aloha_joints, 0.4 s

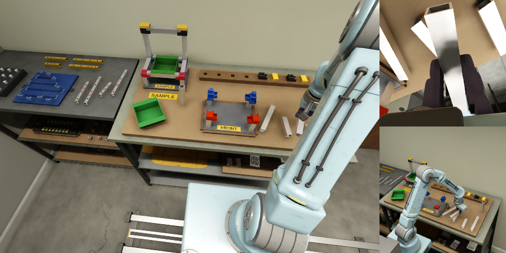R joints 12 28 -18 115 2 44 -30, 463 -196 113, 0 -1 -100, -35 -94 1, 19. Torso joints 534. Base. Camera 10 192 658, 54 6 -84, 10 -99 0
[0.210, 0.494, -0.313, 2.012, 0.029, 0.775, -0.519, 0.27, 0.534, 0.000, 0.000, 0.000]

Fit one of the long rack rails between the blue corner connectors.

[0.028, 0.431, -0.413, 1.979, 0.006, 0.908, -0.183, 0.16, 0.534, 0.000, 0.000, 0.000]
